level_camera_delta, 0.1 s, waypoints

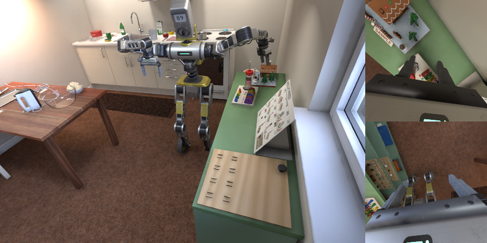R -262 525 1299, 0 100 0, -95 0 32, 110. L 573 590 1489, 25 96 7, 27 -1 -96, 54. Base. Camera 831, -6 59 81, 100 10 0

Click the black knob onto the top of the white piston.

R499500499500500500500 L500500499500500501500 B525500500
